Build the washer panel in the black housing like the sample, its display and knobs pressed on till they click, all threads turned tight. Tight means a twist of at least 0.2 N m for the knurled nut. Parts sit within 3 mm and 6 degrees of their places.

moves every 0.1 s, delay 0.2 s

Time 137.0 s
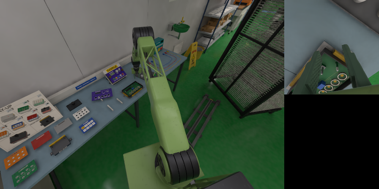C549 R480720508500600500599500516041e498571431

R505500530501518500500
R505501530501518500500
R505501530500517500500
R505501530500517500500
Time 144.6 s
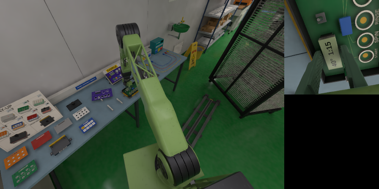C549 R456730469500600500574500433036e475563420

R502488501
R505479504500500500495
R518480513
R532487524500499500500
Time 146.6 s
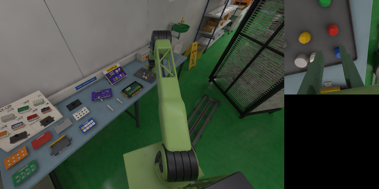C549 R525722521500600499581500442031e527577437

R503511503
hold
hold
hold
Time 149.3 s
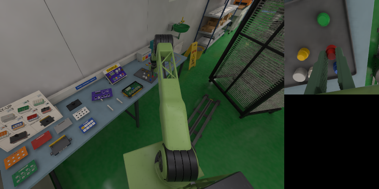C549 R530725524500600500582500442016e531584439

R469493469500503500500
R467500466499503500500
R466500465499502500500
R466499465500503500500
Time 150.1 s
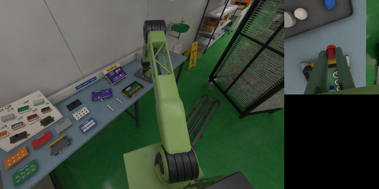C549 R502718495500600500577500436016e511560428

R468500468500502500500
R474506474499502501500
R483512482499502501500
R492517491500501500500
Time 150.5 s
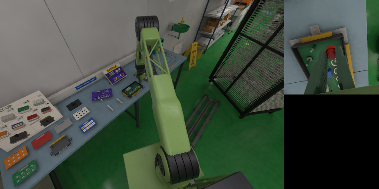C549 R489718482500600501575500433016e503555425

R497517498
R500512500
hold
hold
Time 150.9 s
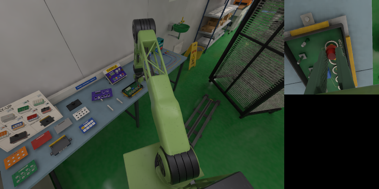C549 R486725478500600500574500432016e498559425

hold
R500505501
R500510501
R500508501
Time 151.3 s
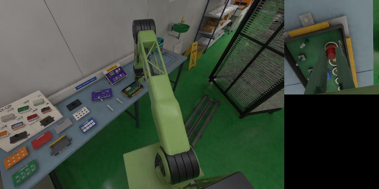C549 R486726478500600500574500433016e498560426

hold
hold
hold
R500501500500500500510
hold
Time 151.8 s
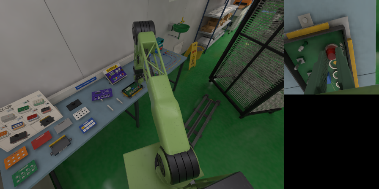C549 R486728479500600500574500433016e498562427

hold
hold
R501498501
R502489504
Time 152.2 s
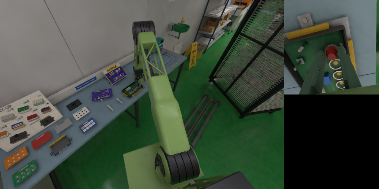C549 R486728479500600500574500433026e498562427

R505481510500499500504
R512483524500498500500
R520492538500497500500
R523498545500496500500
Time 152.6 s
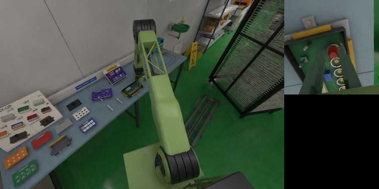C549 R487724481500600500574500433030e499559426

R524499546500496500500
R524500546500496500500
R524501546500496500500
R522500544501496500500
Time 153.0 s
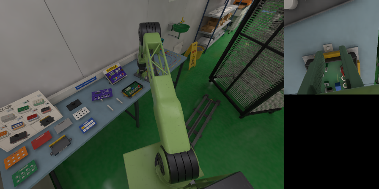C549 R497721499500600500578500437030e508566431

R520501541501496500500
R514509527
R507515513
R502510504
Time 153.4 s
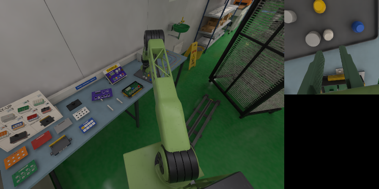C549 R507722520500600500582500442030e517581437

hold
hold
hold
R500506499
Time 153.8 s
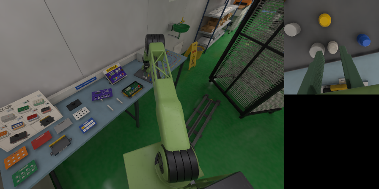C549 R508726522500600500582500442030e517583438

R500512498
R500514499
R500511500
hold
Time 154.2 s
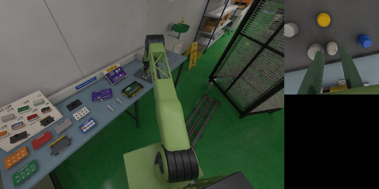C549 R508728522500600500582500442030e517585439

R501506500500500500482
hold
R501505499
hold
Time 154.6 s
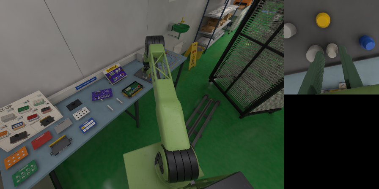C549 R508730522499600501582501442027e517586439

hold
hold
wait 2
R501492499
R500480498
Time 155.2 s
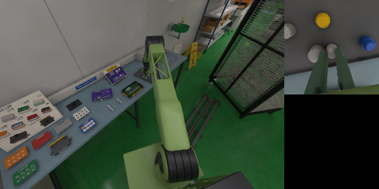C549 R508730522500600501582501442016e517586439

R494469490
R487470478500501500500
R481481467500503500500
R477494459499503500500
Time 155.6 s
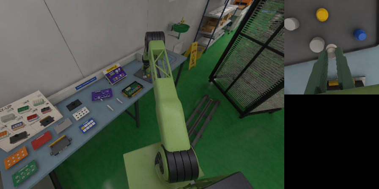C549 R507721518500600501582501442016e516579437

R475500457499503500500
R475500456499503500500
R475499456499503500500
R475500456499504500500
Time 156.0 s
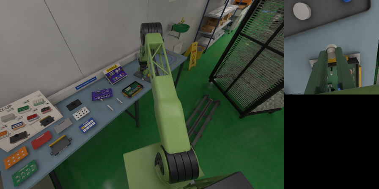C549 R497718501500600501579500438016e509565430

R475500456500504500500
R476501458500503500500
R480506466499502500500
R486512476499502500500
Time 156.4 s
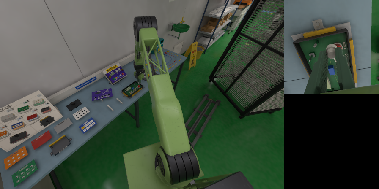C549 R486718481500600501575500434016e500556424

R493517488
R498518496
R500511500
hold
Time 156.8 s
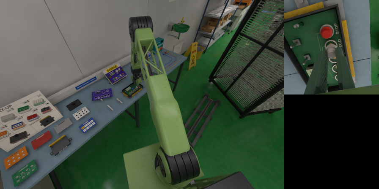C549 R480724472500600500574500433016e494555423

R500500500
hold
hold
hold
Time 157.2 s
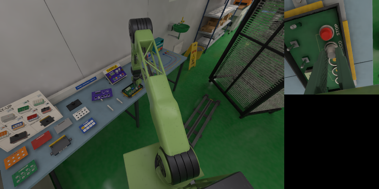C549 R480726472500600500574500433016e493558424

R500504501
R500507501
R500506500
hold
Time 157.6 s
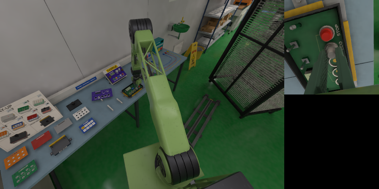C549 R480727472500600500574500433017e493559424

R500501500
hold
R500501500500500500510
hold
hold
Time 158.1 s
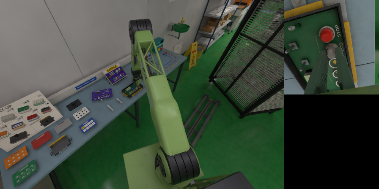C549 R480727472500600500574500433016e493559425

hold
R501498500
R503490503
R508482508500499500504
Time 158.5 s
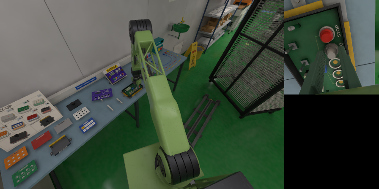C549 R480728472500600500574500433026e493560425

R519485518500498500500
R530493529500497500500
R535498535500497500500
R536500534500497500500
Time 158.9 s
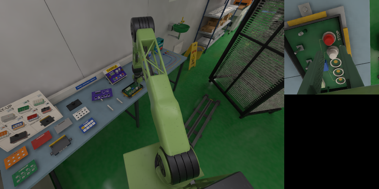C549 R487722478500600500575500434031e501557425

R536501534500497500500
R536500536500497500500
R536499536501497500500
R535501535501497500500
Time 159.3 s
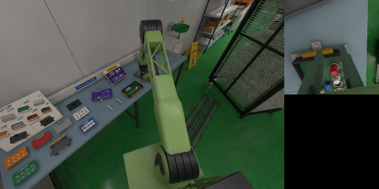C549 R501722492500600499578500437031e510562429

R534501533501497500500
R531501530500497500500
R520508520500498500500
R509514509
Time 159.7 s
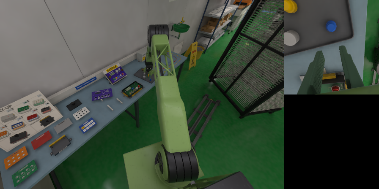C549 R518722509500600500581500442030e524571435

R502511502
hold
hold
R500500500
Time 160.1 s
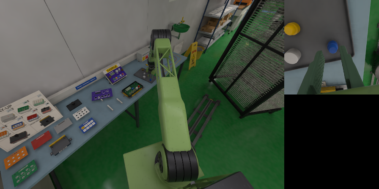C549 R522726513500600500582500443031e526576436

R500501500
R500505499
R501510498
R501512499
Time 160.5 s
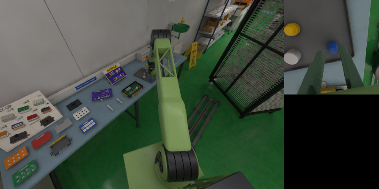C549 R522726513500600500582500443031e526576436

R500511499
R500507500
hold
hold
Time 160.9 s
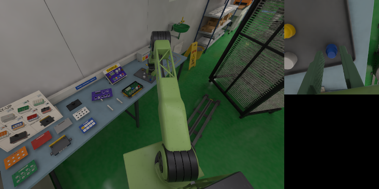C549 R522730512500600500582500443031e526579437

R500499500500500500482
hold
R500500500
hold
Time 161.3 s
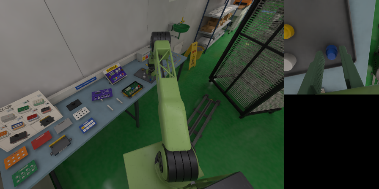C549 R522731512500600500582500443027e526579438

hold
R500500500500500500495
hold
hold
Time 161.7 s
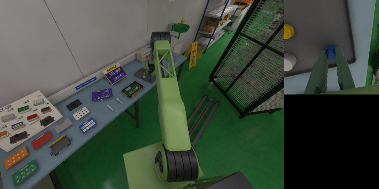C549 R522731512500600500582500443016e526579438

R500489500
R498477498
R491470491
R483471484500501500500
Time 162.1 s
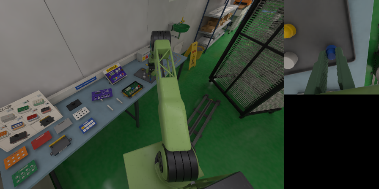C549 R522726512500600500582500443016e526575436

R474481475500502499500
R467493468500503500500
R464501466500503500500
R465500465499503500500
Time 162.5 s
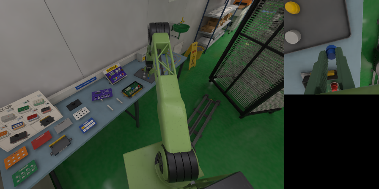C549 R511718502500600501580500440016e518563431

R465500465499503500500
R465500466
R464500466500502500500
R464500466500503500500
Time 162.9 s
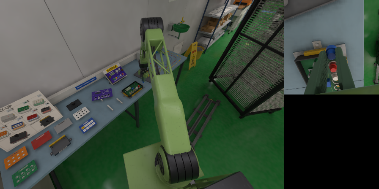C549 R497718488500600500578500437016e509558427

R465500466499503500500
R467501467499503501500
R473506473
R481512481500501500500
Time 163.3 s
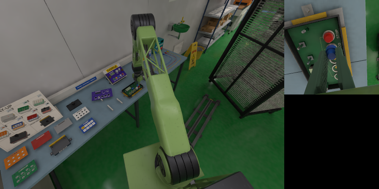C549 R482718473500600500575500434016e497552422

R489517491500501500500
R497518497
R500511500
R500503500
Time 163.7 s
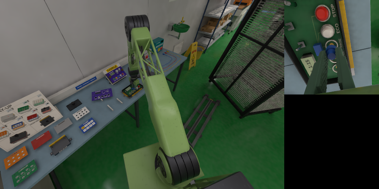C549 R475724466500600500574500433016e489554420

hold
hold
R500506501
R501510502
